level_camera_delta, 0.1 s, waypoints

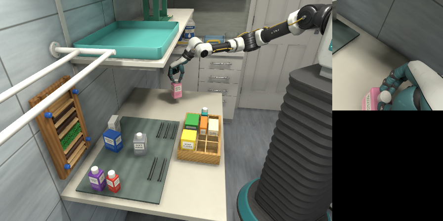R 46 546 1188, -1 98 -17, -99 1 12, 16, tips 15 30 124, 24 60 125, 6 61 125, -10 42 56, -22 42 51. Base. Camera 696, -1 54 84, 100 2 0

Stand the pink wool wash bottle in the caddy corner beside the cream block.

R506493486500501500486t502517495i498491497m500493497r500500500l500500500 B500500500
